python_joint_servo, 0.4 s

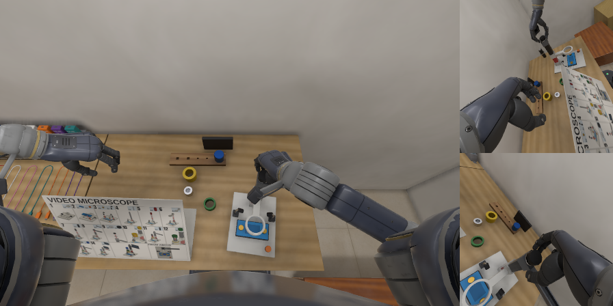R joints 76 41 -122 133 9 -78 44, 334 -105 296, 1 -1 -100, 95 32 0, 48, tips 15 15 124, 24 78 125, 7 78 126, -10 40 66, -21 39 60. L joints 95 45 -64 108 87 -108 -62, 324 330 372, 0 0 -100, -36 93 0, 34, tips 15 -22 124, 24 -71 126, 6 -71 125, -10 -40 66, -21 -39 60. Torso joints 829. Base. Head 0 60. Camera 99 -1 853, 49 0 -87, 0 -100 0
right.servo_j([1.334, 0.719, -2.132, 2.321, 0.155, -1.366, 0.766])
right.gripper.move(0.048)
right.move_thumb(0.015, 0.015, 0.124)
right.move_index(0.024, 0.078, 0.125)
right.move_middle(0.007, 0.078, 0.126)
right.move_ring(-0.010, 0.040, 0.066)
right.move_little(-0.021, 0.039, 0.060)
left.servo_j([1.652, 0.789, -1.112, 1.885, 1.512, -1.884, -1.082])
left.gripper.move(0.034)
left.move_thumb(0.015, -0.022, 0.124)
left.move_index(0.024, -0.071, 0.126)
left.move_middle(0.006, -0.071, 0.125)
left.move_ring(-0.010, -0.040, 0.066)
left.move_little(-0.021, -0.039, 0.060)
torso.move(0.829)
base.move(0.000, 0.000, 0.000)
head.move(0.000, 1.052)

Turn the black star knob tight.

right.servo_j([1.210, 1.212, -2.002, 2.169, 1.036, -0.796, -0.026])
right.gripper.move(0.047)
left.move_thumb(0.014, -0.022, 0.125)
left.move_middle(0.006, -0.072, 0.125)
head.move(0.002, 1.051)
